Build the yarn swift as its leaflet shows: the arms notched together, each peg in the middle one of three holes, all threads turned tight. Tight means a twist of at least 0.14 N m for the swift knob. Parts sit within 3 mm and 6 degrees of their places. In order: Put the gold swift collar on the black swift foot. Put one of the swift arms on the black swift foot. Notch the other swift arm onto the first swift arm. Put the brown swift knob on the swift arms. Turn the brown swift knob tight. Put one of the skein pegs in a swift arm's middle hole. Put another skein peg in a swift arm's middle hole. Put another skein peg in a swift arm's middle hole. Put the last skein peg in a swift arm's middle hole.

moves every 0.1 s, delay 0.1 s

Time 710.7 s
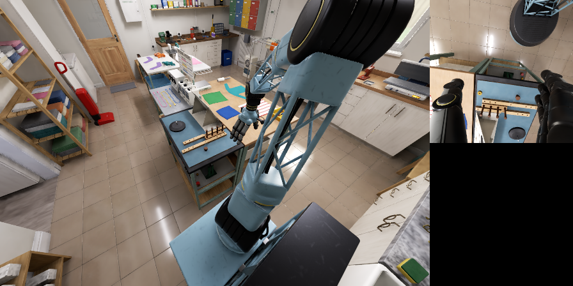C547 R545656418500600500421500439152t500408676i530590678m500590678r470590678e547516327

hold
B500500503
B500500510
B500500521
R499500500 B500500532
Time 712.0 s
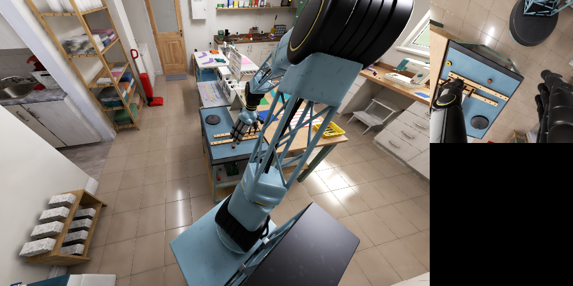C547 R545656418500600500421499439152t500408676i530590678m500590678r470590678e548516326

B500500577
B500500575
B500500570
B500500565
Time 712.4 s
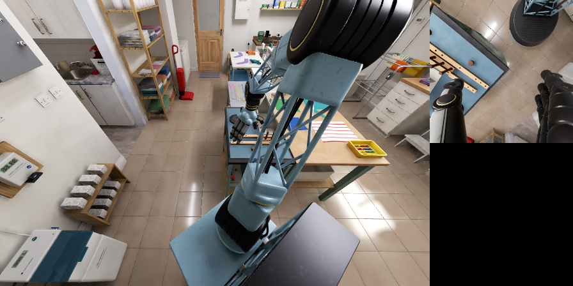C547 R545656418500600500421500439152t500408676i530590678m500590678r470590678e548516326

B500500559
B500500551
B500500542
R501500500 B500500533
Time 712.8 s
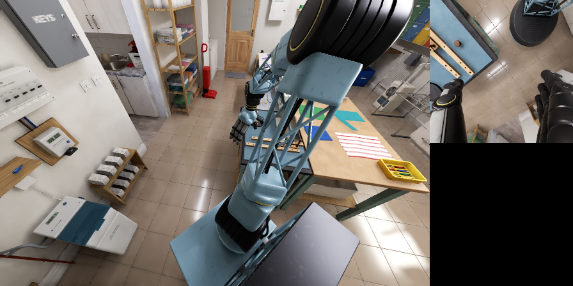C547 R545656418500600500421500439152t500408676i530590678m500590678r470590678e548516327

B500500522
R501500500 B500500511
R502500499 B502500503
B508500500
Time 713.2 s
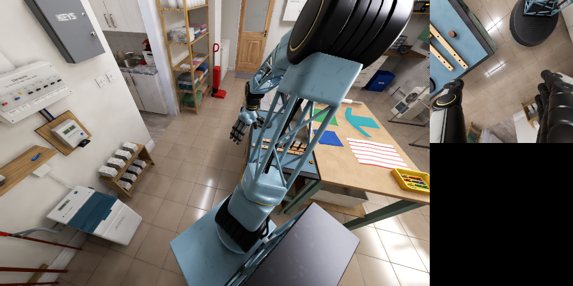C547 R545656419500600500421500439152t500408676i530590678m500590678r470590678e547516327

B517500499
B526500500
B534500500
B542500500
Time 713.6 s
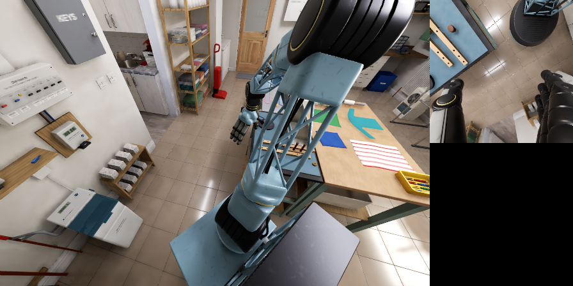C547 R545656418499600500421500439152t500408676i530590678m500590678r470590678e548516325

B549500500
B555500500
B560500500
B565500500
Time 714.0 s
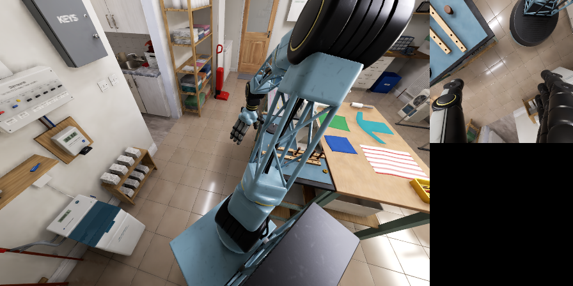C547 R545656418499600500421500439152t500408676i530590678m500590678r470590678e549516324

B568500500
B571500500
B572500500
B573500500
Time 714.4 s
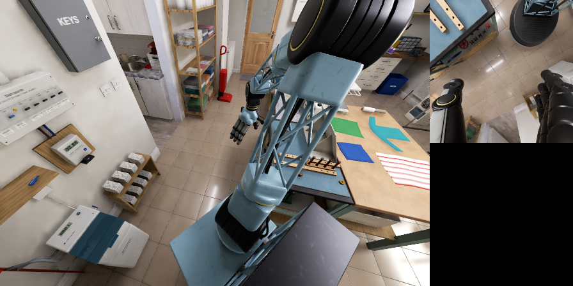C547 R545656418500600500421500439152t500408676i530590678m500590678r470590678e549516324

B572500500
B570500500
R500500500 B567500500
B564500501
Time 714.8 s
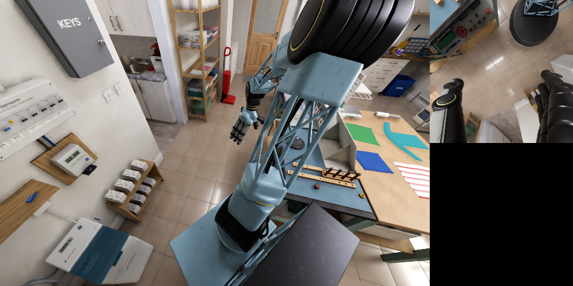C547 R545656418500600500421500439152t500408676i530590678m500590678r470590678e549516324

B559500501
B552500500
B546500500
B539500500
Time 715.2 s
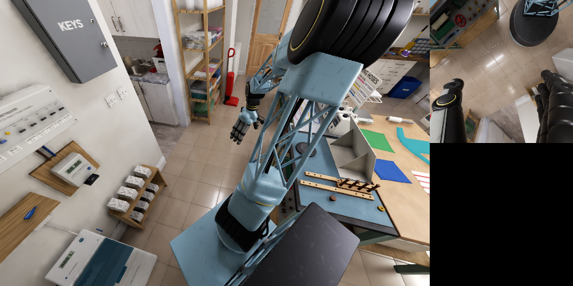C547 R545656418500600500421500439152t500408676i530590678m500590678r470590678e549516325

B531500500
B522500500
B514500500
hold
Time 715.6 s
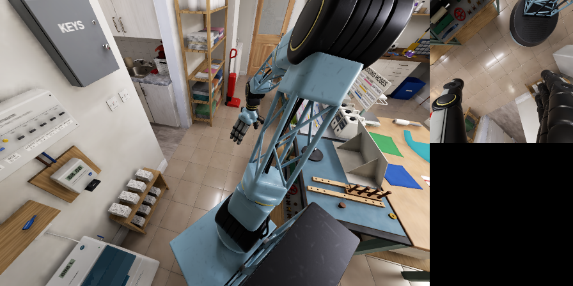C547 R545656418500600500421500439152t500408676i530590678m500590678r470590678e548516326

B502500497
B502500491
B504500484
B506500478
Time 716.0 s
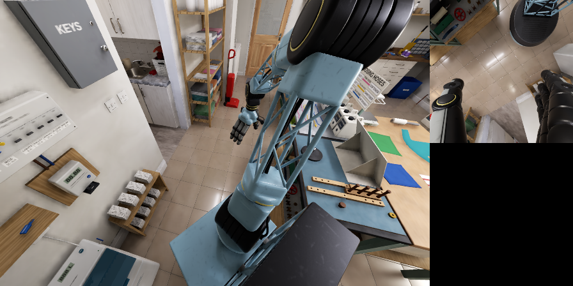C547 R545656418500600500421500439152t500408676i530590678m500590678r470590678e547516327

B508500472
B509500466
R501500500 B511500460
B513499455
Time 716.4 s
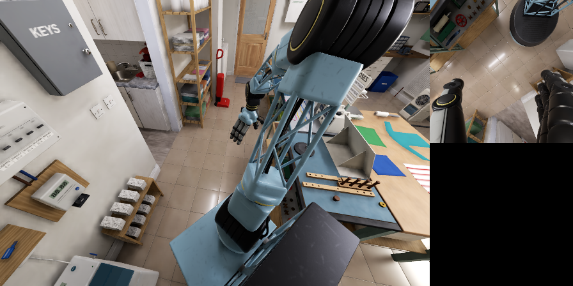C547 R545656418500600500421500439152t500408676i530590678m500590678r470590678e547516327

B515499449
B517499445
B518499441
B519499436
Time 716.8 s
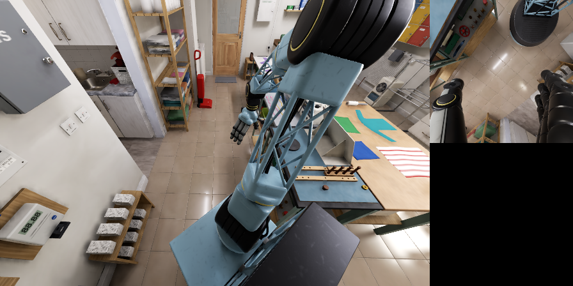C547 R546656418500600500421500439152t500408676i530590678m500590678r470590678e546516326

B520499432
R501500500 B521498429
B522498426
B523498424
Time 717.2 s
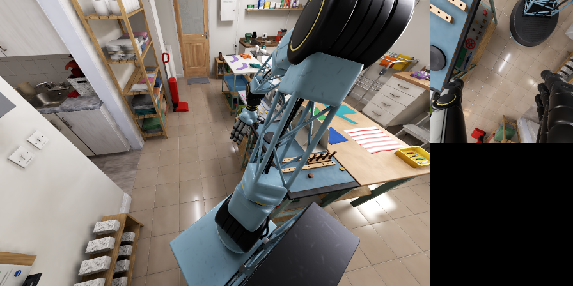C547 R546656418500600500421500439152t500408676i530590678m500590678r470590678e546516326

B523498422
B523498420
B524498419
B525498418
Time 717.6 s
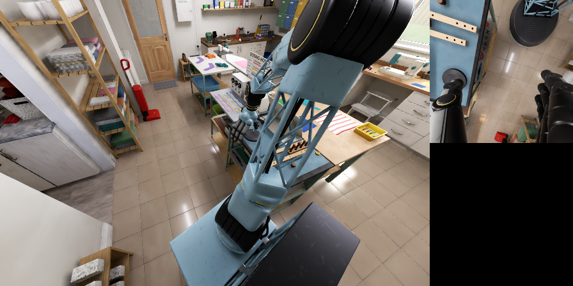C547 R546656418500600500421500439152t500408676i530590678m500590678r470590678e546516326

R500500500 B525498418
B524498418
B524498419
B524498420
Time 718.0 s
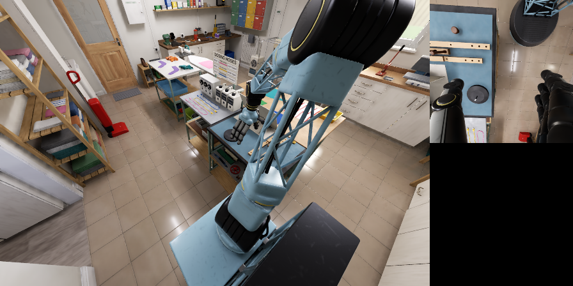C547 R546656418500600500421499439152t500408676i530590678m500590678r470590678e546516326

B523498422
B522498424
B522498426
B521498429
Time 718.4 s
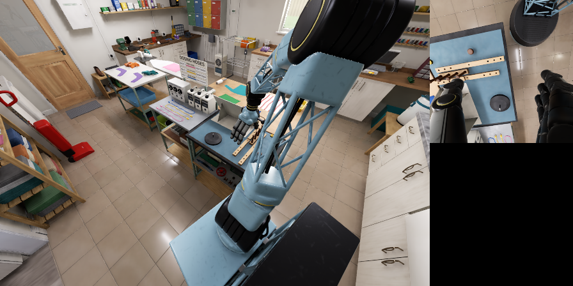C547 R546656418499600500421499439152t500408676i530590678m500590678r470590678e546516326

B520498433
B518498437
B517498442
R499500500 B516498446
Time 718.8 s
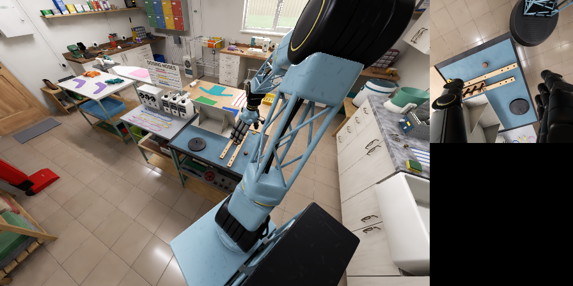C547 R546656418499600500421499439152t500408676i530590678m500590678r470590678e547516326

B515498451
B513499456
B511499461
B510499466
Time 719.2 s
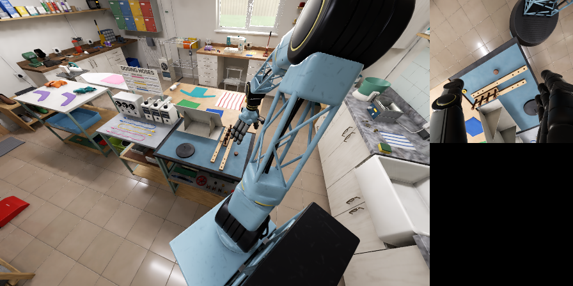C547 R546656418499600500421499439152t500408676i530590678m500590678r470590678e547516326

B508499471
R499500500 B506499478
B504499484
R499499500 B503499490
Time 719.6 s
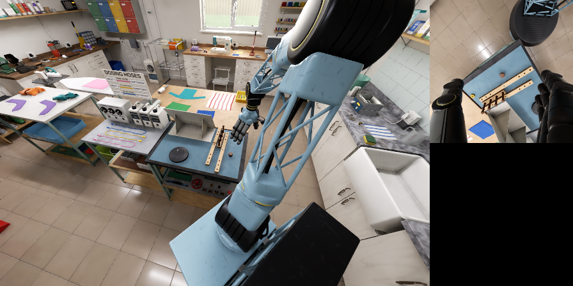C547 R545656418499600500421499439152t500408676i530590678m500590678r470590678e547516327

hold
R499500500
hold
hold
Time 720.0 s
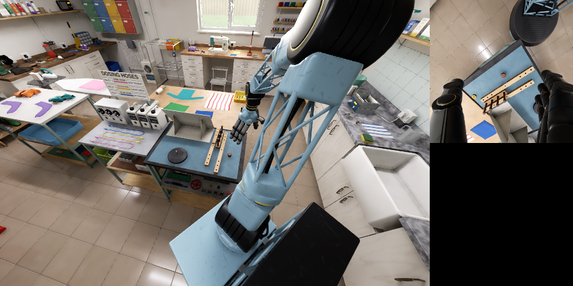C547 R545656418500600500421500439152t500408676i530590678m500590678r470590678e547516327

hold
hold
Ri500504499r500504499
Ri500514494r500514494
Ri500522488r500522488
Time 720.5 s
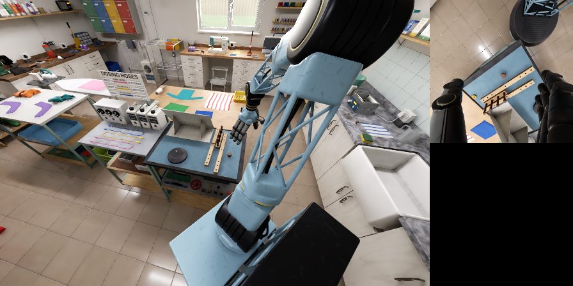C547 R545656418500600500421500439152t500408676i530591678m500590678r470591678e547516327

Ri500520488r500520488
Ri500516489r500516489
Ri500514489r500514489
Ri500511491r500511491
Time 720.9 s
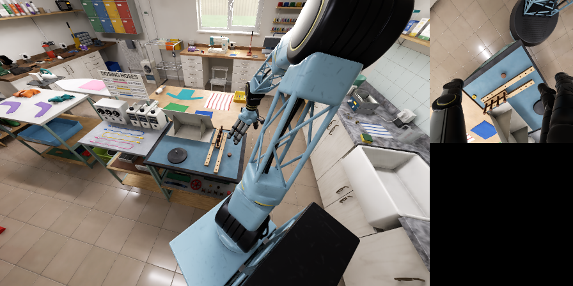C547 R545656418500600500421500439152t500407676i530614666m500590678r470614666e547516327

R499500500
Rt500501500
R499505509500505500500t500504500m500496500
R500513521500512500500t500507500m500493500
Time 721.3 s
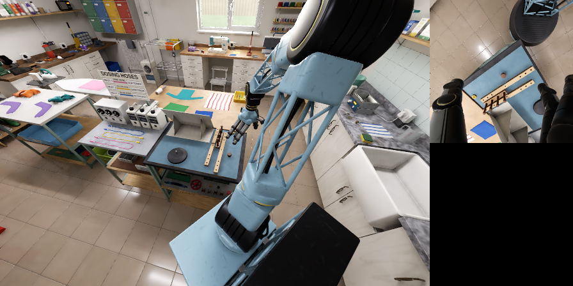C547 R545656418500600500421500439152t500408676i530625657m500590678r470625657e547516327

R500521534500519500500t500510500m500490500
R500526542500523500500t500511500m500490500
R499527545500525500500t500510499m500490499
R499527546501526499500t500508499m500490499
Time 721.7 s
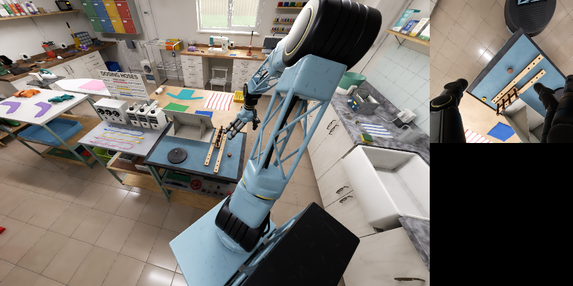C547 R545664431499600499408499461138t500418676i530625657m500579679r470625657e551522341

R498528545501526499500t500506500m500489500
R498528544501526499500t500506500m500489500
R498529544501525500500t500507500m500489500
R498530544502525500500t500508500m500489500
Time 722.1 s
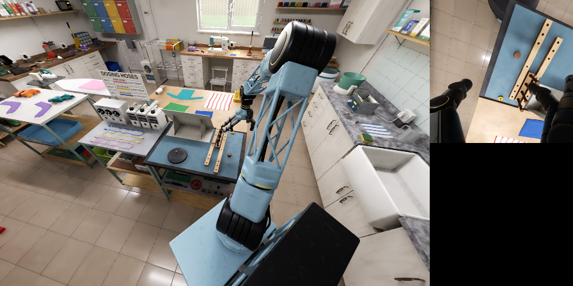C547 R544676450500600499400500499116t500426676i530625657m500566678r470625657e551534360

R498531543502526499500t500508500m500489500
R496531543501526499500t500508500m500488500
R495532542501526500500t500509500m500488497
R496533542502525500500t500509500m500488492
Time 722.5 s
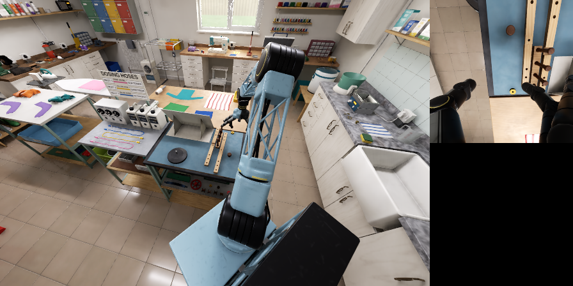C547 R543689468500600499407500536094t500435676i530625657m500552678r470625657e547548378

R496534541502525499500t500509500m500489487
R495534540501526499500t500509499m500490485
R494534540501522500500t500509499m500496492
R494534541502517500500t500509496m500497495
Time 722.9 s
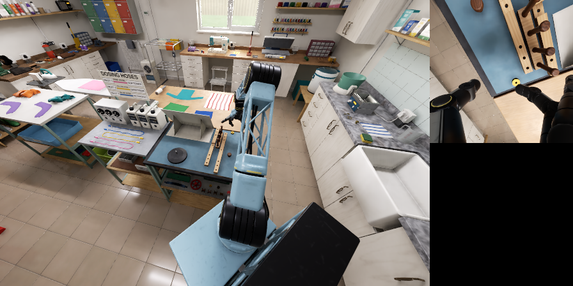C547 R541704486500600499427501568069t500445676i530625657m500536665r470625657e541566393

R495536537502510500500t500510491
R495538532t500511486
R497535522t500510486
R499528512t500506497i500499501m500496499r500499501
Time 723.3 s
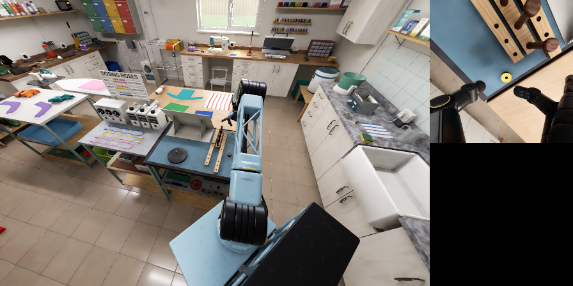C547 R539719501500600499439501580053t500458668i530625657m500533660r470625657e537587404

R500517504t500496504i500499500m500500499r500499500
Rt500498501i500499500m500501500r500499500
R501501500t500502495i500501499m500501500r500501499
Rt500504498i500499501m500495499r500499501
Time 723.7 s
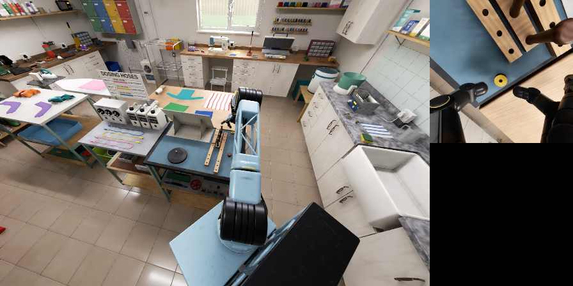C547 R538727504500600500439500579049t500460664i530623658m500533659r470623658e536595407

Rt500501498i500501500m500501500r500501500
Rt500500499
Rt500501497m500503501
R499506500
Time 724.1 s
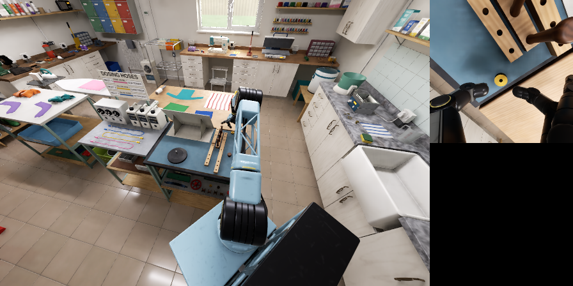C547 R539727504500600500439500579046t500463660i530625657m500532659r470625657e536594407

R499514500
R500518500
R500517500
R500515499
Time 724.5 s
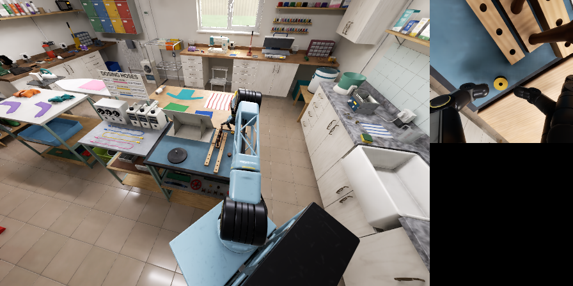C547 R538732504500600500439500579046t500465658i530625657m500534660r470625657e536598408

R500515499
R500510500
R500505500
R500502500
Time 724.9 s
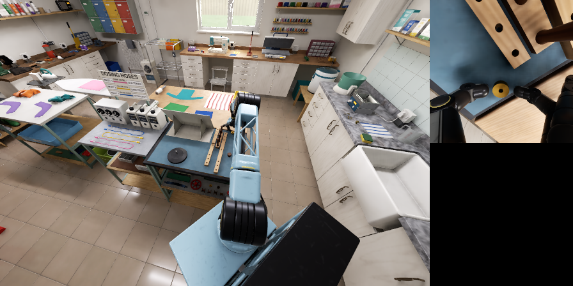C547 R538738504500600500439500579046t500464658i530625657m500533660r470625657e536602409

R501502500
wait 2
R501501500t500501500m500498500
Rt500503500m500496500
hold
Rt500504500m500496500
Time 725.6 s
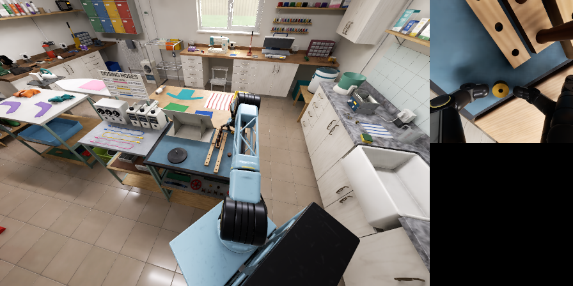C547 R539738504500600500439500579043t500465658i530625657m500531659r470625657e536602409

Rt500506500m500496500
R499500500m500496500
Rm500496500
Rt500504500m500496501
